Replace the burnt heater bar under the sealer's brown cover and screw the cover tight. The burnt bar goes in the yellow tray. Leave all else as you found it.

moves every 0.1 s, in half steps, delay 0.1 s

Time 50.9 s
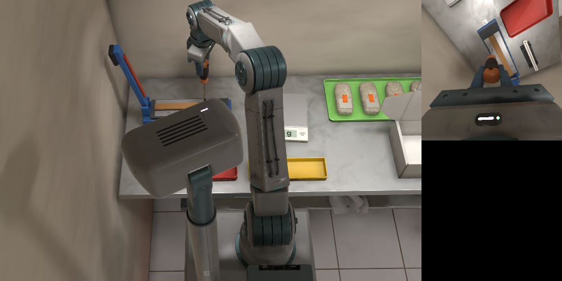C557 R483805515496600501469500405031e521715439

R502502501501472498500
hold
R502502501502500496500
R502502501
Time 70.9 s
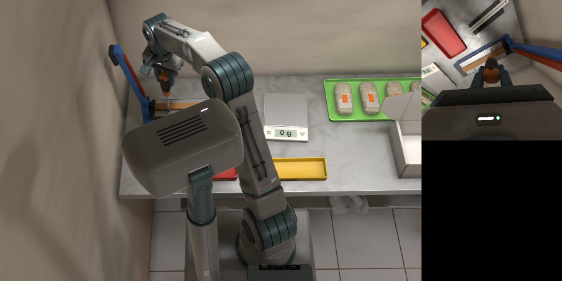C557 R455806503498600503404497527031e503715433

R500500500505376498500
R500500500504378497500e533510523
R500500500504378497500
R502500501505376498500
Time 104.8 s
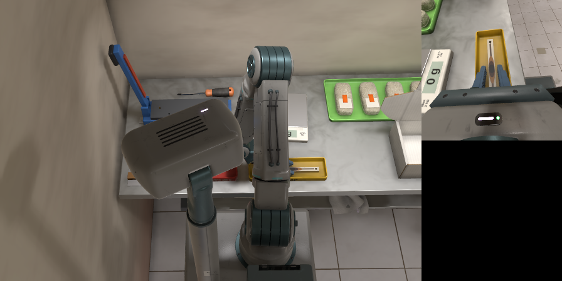C557 R554861456575566501501500400024e528735458

hold
R497496501
R496478500500504500500
R489456499500512500508
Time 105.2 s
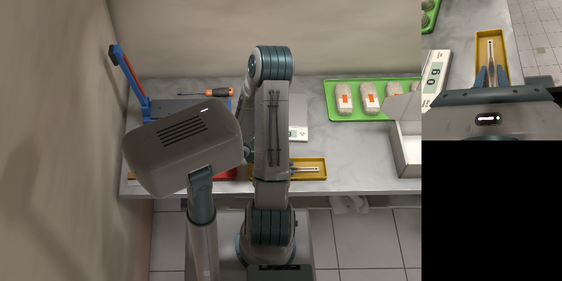C557 R554860456574567501501499400023e529734458

R471444500500530500500
R451446501500550500500e506470474
R424456501500572500500e507492495
R404468501500588500500e507512512
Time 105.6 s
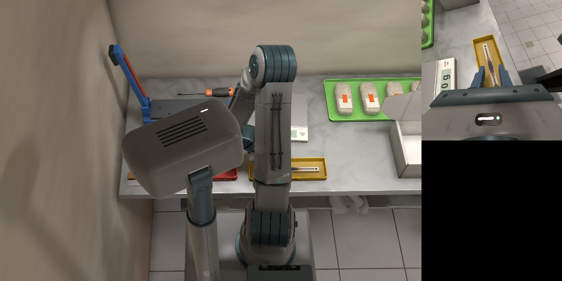C557 R546849456572567482475500403031e529727451

R389480505499596502500
R381488507499598502500
R378492510499598502500
R377494512500598500500
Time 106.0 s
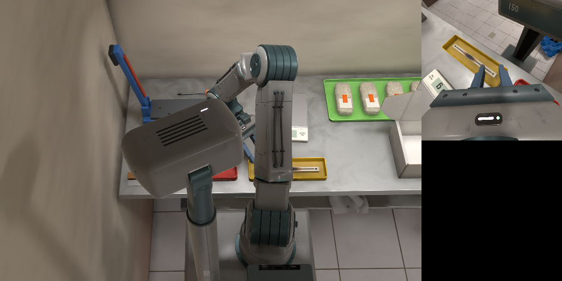C557 R526845457550567445426500433031e530731455

R377496516500598500500e520526518
R376498518499598502500
R376500523499598502500
R377502525500600500500
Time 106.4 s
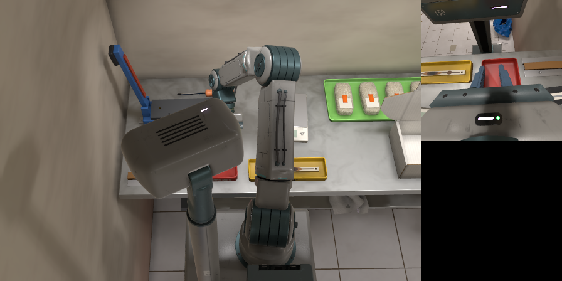C557 R498843461497567426400500504031e533736459

R377504530500600500500
R379504531499600502500
R379504535501598503500
R383504537502598501500
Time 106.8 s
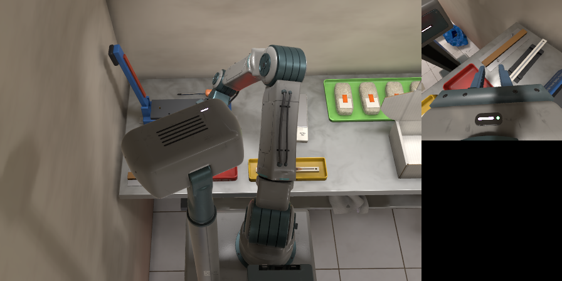C557 R472844467450567445426500567031e536735458

R397504535500590500500e525498494
R415504530499578502500
R440504523500558500500
R463504513498540499500
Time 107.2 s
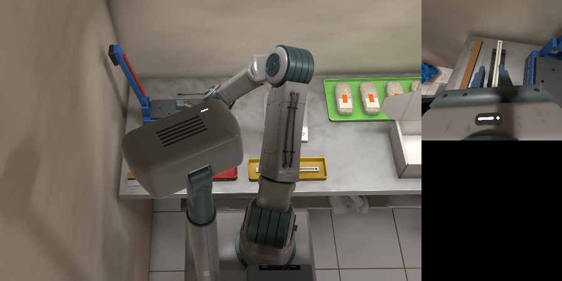C557 R452844474427566482475499597031e540734457

R480504506500522500500
R491502505500510500500
R497500501500504500500
hold
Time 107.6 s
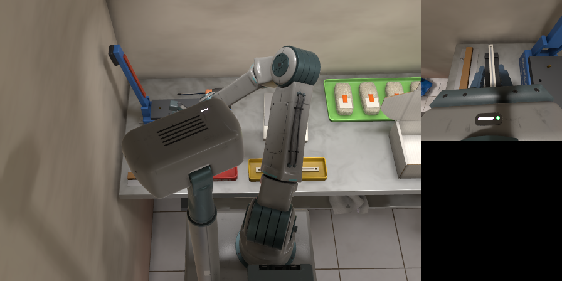C557 R448844475426567492489500599031e544737458

hold
hold
hold
R486522498
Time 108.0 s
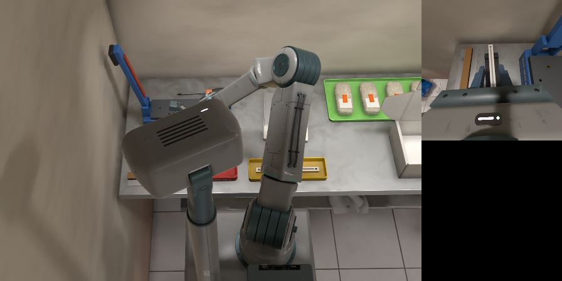C557 R448844475426567492490500599031e544737458

R475544497
R472554498
R479548499
R487536496
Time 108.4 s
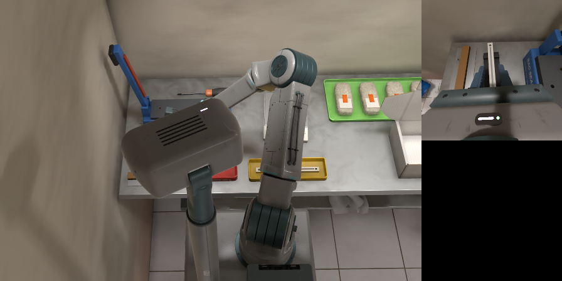C557 R444851475426567492489500599031e544746463

R495526497
R500516500
R500508500
hold
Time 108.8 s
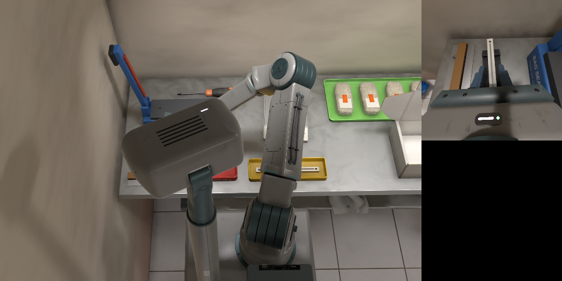C557 R442858474426567492490500599031e544753467

hold
R500500500500500500469
hold
hold
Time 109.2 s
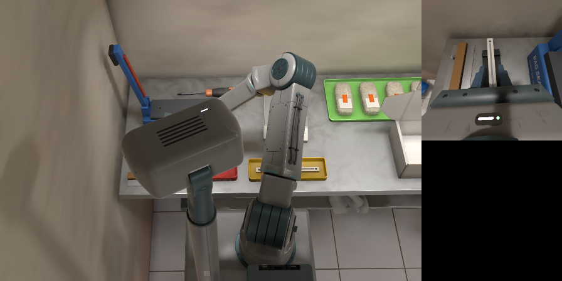C557 R442858474426567492490500599016e544754467

hold
R500498500
R500492500
R500484500
R500482500
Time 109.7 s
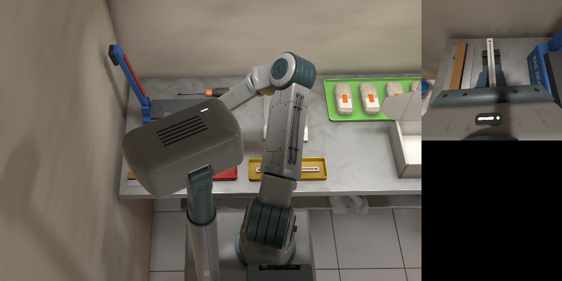C557 R442858474426567492490500599015e544753467

R500484500
R500490500
R500494500
hold
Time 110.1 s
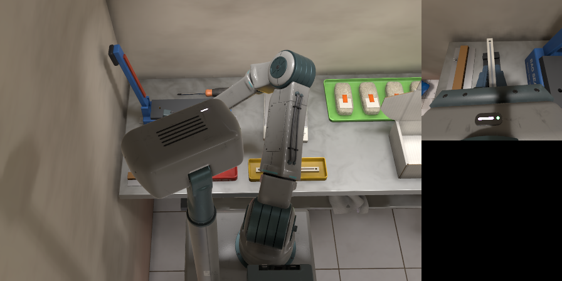C557 R442854474426567492490500599015e543750465

hold
hold
R529478499
R557454501500502500500
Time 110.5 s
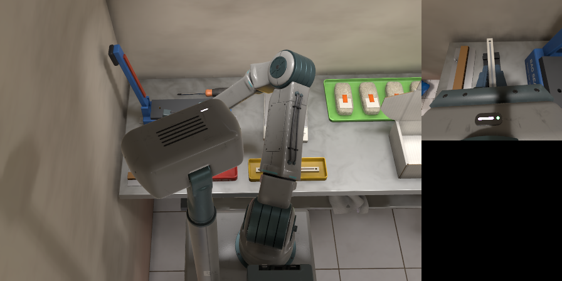C557 R442854474426567492489500599015e543749465

R574438511500504500500
R575438525500506500500
R571444545500506500500
R566450561500504500500
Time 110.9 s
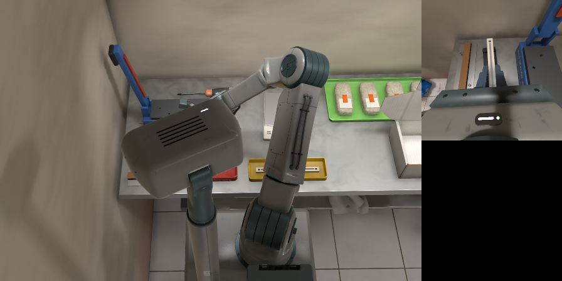C557 R457842478426567495493500600015e549735455

R554460577500504500500
R538472587500504500500
R519488591500504500500
R502504589500504500500
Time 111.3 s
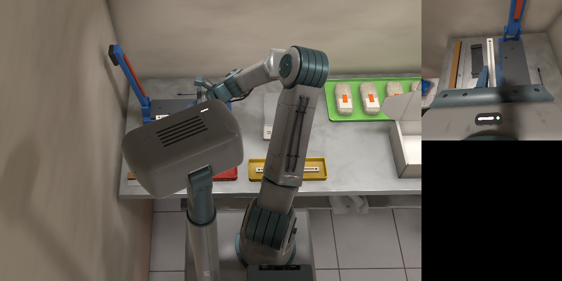C557 R466835491426567497495500600015e547728450

R490520573500504500500
R484528552500504500500
R488526530
R494520513
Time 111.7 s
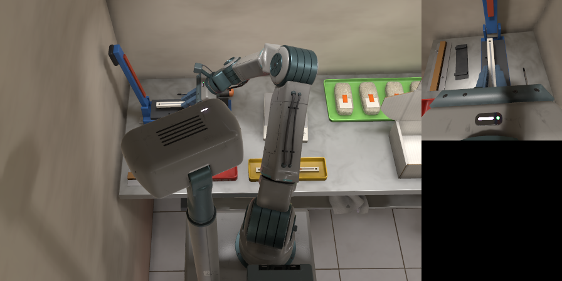C557 R465839507426567498498500600015e542735456

hold
R500504500
hold
hold
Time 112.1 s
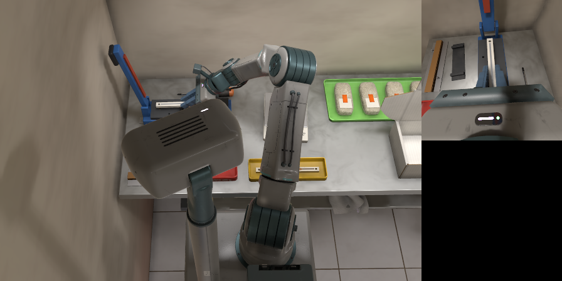C557 R465841508426567499498500600015e542737458

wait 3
R500502500
R500504500498502499500
R498508499
R498510499499500497500
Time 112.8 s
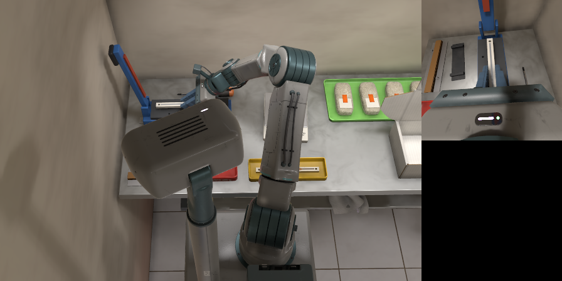C557 R465841508426567499499501600015e542738459

R500512500
R500514500
R498514499
R498508499
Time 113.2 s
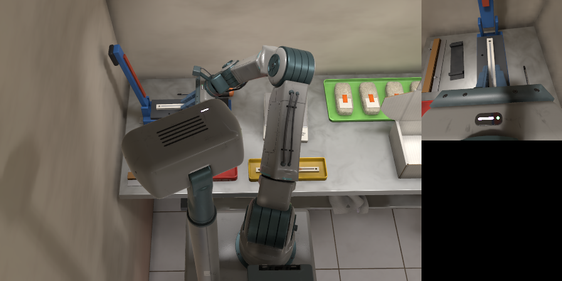C557 R464844508427568499499501600015e541739460

R498504499
hold
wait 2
R500502500500500500516
hold
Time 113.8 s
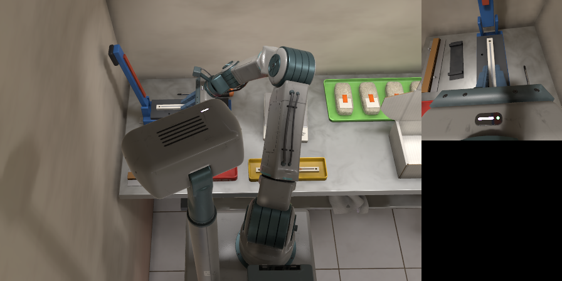C557 R464844508426567499499501600015e542739460

hold
hold
R501496498501500498509
R499478488
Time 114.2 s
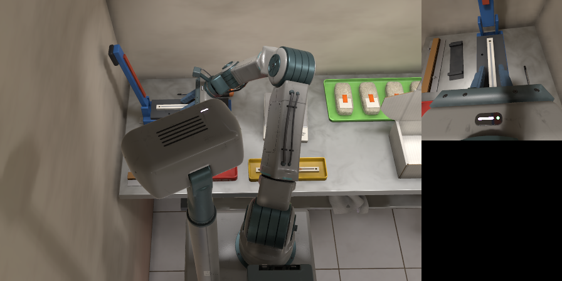C557 R464845508426567499499501600031e542740460

R497460474
R491458449
R486468427499500502500e521460466
R484486408
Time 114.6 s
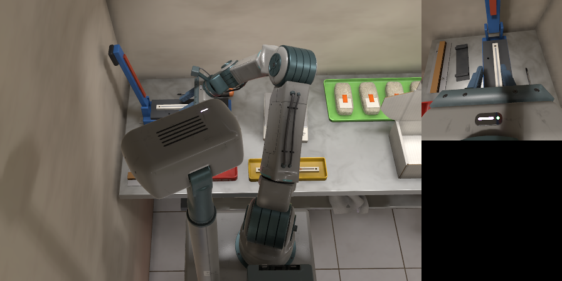C557 R464839503427568499499500600040e542733455

R484502399
R482516394
R482524394
R482530394
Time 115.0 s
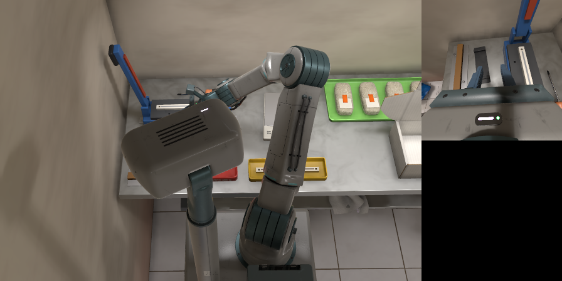C557 R460838483426568499499500600040e549730451

R484532395
R486530405
R488524419e593634529
R490518442
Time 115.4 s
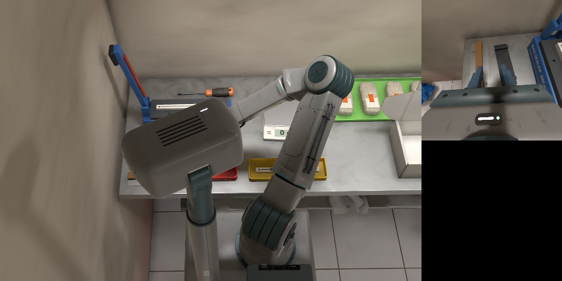C557 R457843464426567499499500600040e568748456

R491512463502498501500
R496508480
R500504491
R500502496
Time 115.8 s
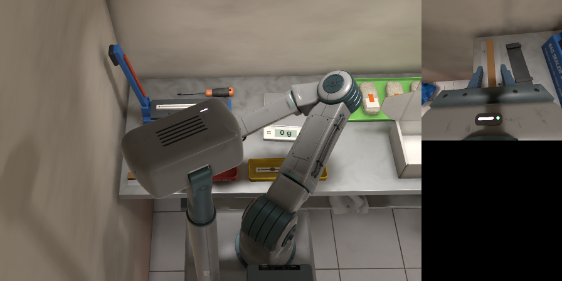C557 R455846453426567499498499600040e576764459

hold
hold
hold
hold
R480520499
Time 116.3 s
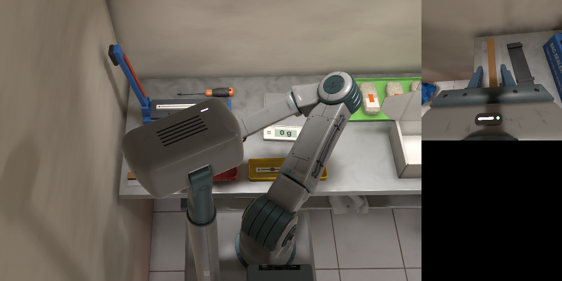C557 R455846452426567499498499600040e576764459

R461542499
R454554498498500499500
R462550500
R477540498
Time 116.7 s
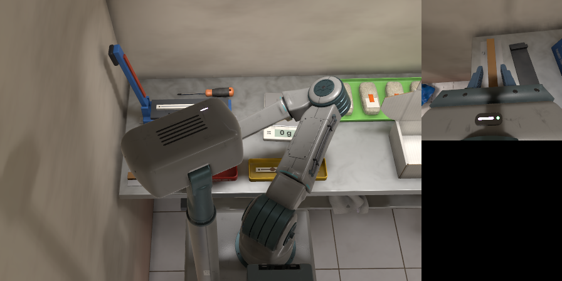C557 R449853452426567499498500600040e572776464

R487530498
R497520501
R500510500
R500504500
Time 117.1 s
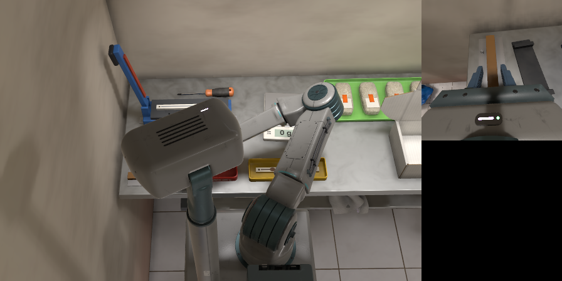C557 R445860452426567499498500600040e569785467

hold
hold
R502500501500500500460
hold
hold
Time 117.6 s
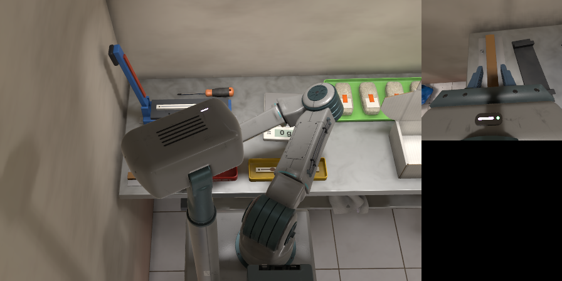C557 R445860452426567499498500600028e569786467

hold
R500498500
R500494500
R500490500
R499486497
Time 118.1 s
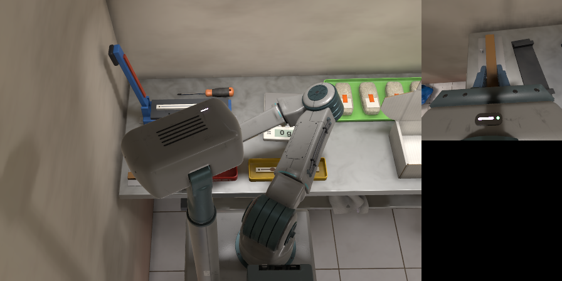C557 R446860452426567499498500600023e569785467

R499488497
R500490500
R501492503
hold
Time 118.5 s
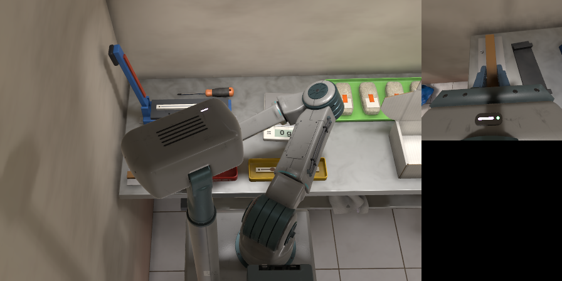C557 R445858452426567499498500600024e569783467

R500498500
hold
hold
R504470506
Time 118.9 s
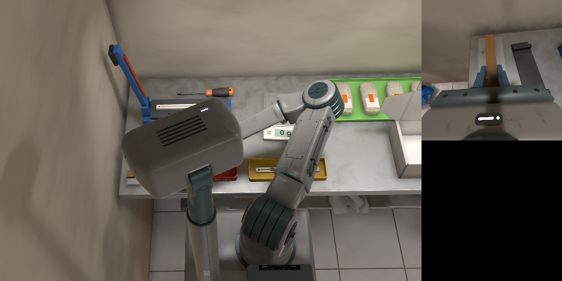C557 R446857452426567499498500600024e569782467

R507438517e502418486
R514416531e496370471
R520414541e482336454
R522424546e455318441
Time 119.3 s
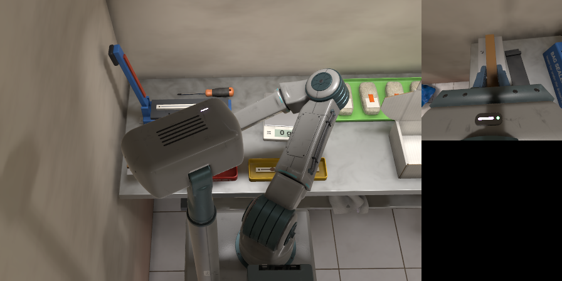C557 R448845456426567498498500600024e569767464

R520438545501502503500e426324432
R520448547e414350430
R527448559e416378429
R536444573e429408435
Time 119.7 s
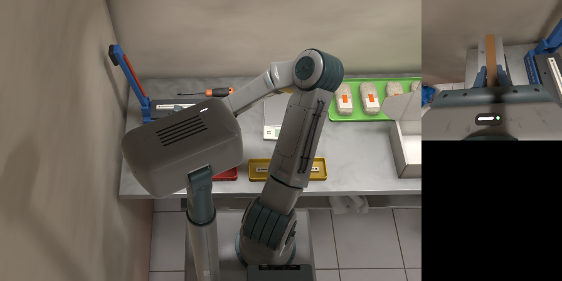C557 R452833466425567499499500600024e556732451

R544450585e452442453
R545460590e473474478
R548478594e488500501
R547492596e498516519
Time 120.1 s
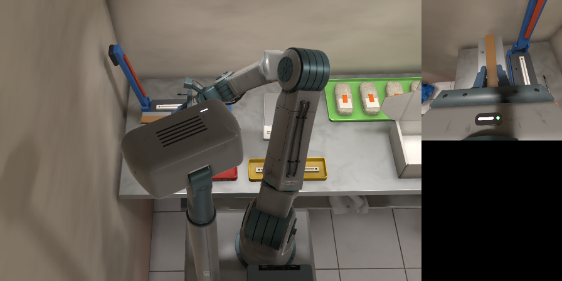C557 R461824484426567499499500600024e545719441

R545514592e507534537
R541534586
R533552569
R520562552
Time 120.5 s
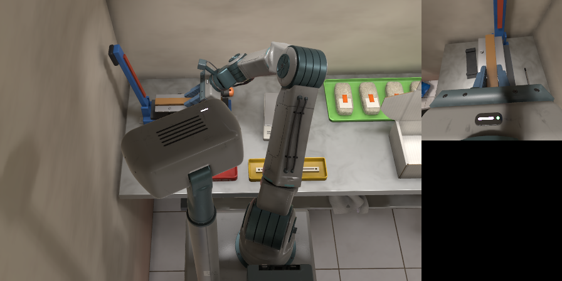C557 R470828502425567499499501600024e545725447

R503558530
R490546517
R486528507
R484516501
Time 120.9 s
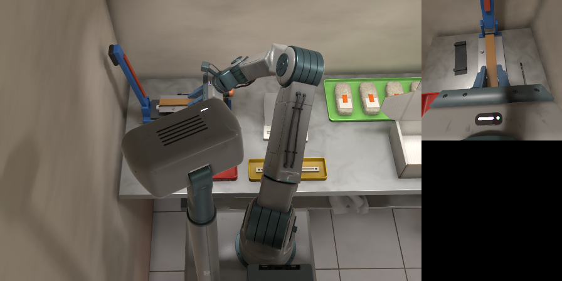C557 R470839508425567499499500600024e546735456

R489508499
hold
hold
R500498500
hold
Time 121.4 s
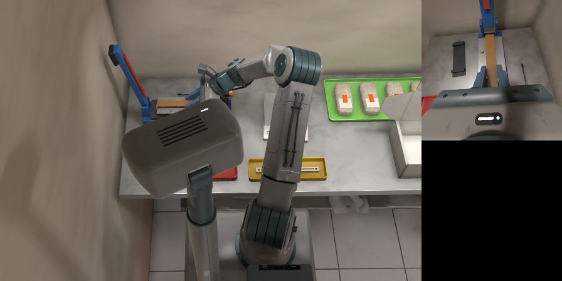C557 R468841508425567499499500600024e545737458

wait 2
R494500499501500498500
R488502501
R487504500499498497500
R491506500
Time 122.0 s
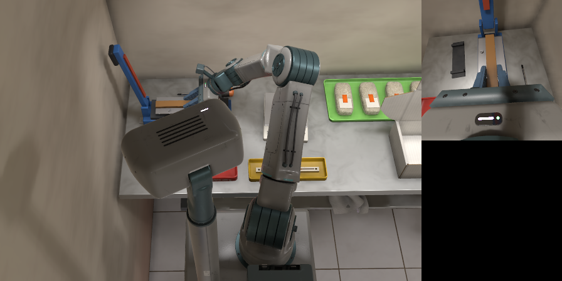C557 R467841508426567499499500600024e544737458

R494506499
hold
R498502499
R498502499
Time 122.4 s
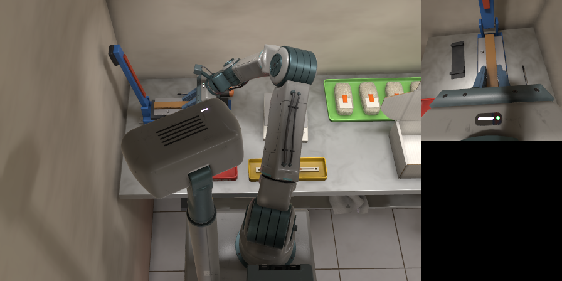C557 R466842508427568498498501600024e542738459

hold
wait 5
R503498499
R504498500
hold
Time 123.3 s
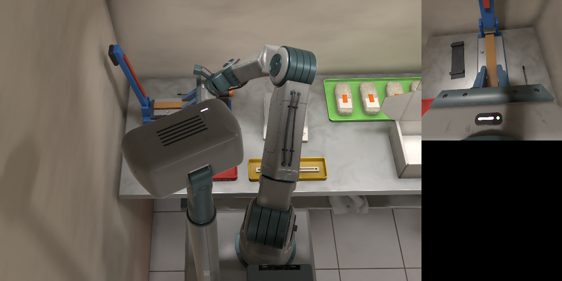C557 R465842508427568498498501600024e542738459

hold
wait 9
R502500501
R502502501
R500504500
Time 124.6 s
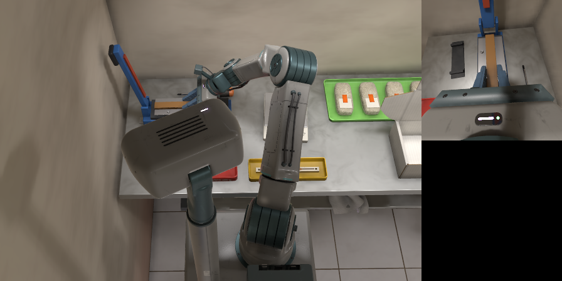C557 R466842509427568498498501600024e543738459

R501504498
R501504498
hold
R500502500
